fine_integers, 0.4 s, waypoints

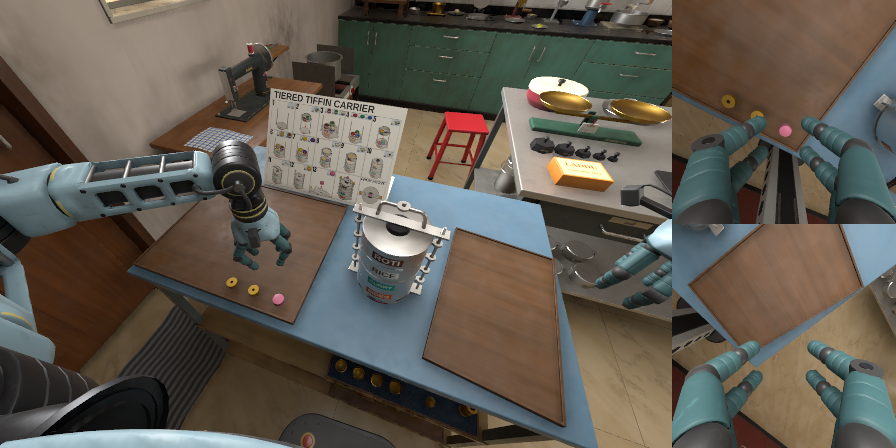R 439 -351 232, 0 0 -100, 74 -67 0, 48, tips 19 -32 131, 19 32 131, -19 33 131, -19 -32 131. L 393 249 127, 0 -1 -100, 45 -89 1, 35, tips 19 25 131, 19 -26 131, -19 -26 131, -19 26 131. Base. Head 16 48. Camera 129 21 581, 64 18 -75, 27 -96 0
43887,-35054,23230,-28720,-12676,-9,4844,1856,-3242,13054,1857,3222,13075,-1857,3258,13102,-1857,-3240,13087,39350,24882,12719,30520,7226,5,3499,1872,2543,13124,1857,-2575,13092,-1857,-2569,13127,-1857,2565,13133,0,0,0,2759,8390

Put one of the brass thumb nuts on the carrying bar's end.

43895,-35040,23226,-28738,-12685,11,4881,1853,-3262,13056,1857,3237,13079,-1857,3319,13098,-1857,-3272,13082,37589,29497,7935,31079,4375,-31,3468,1872,2536,13122,1857,-2522,13087,-1857,-2519,13125,-1857,2572,13128,4,14,5,2753,8390
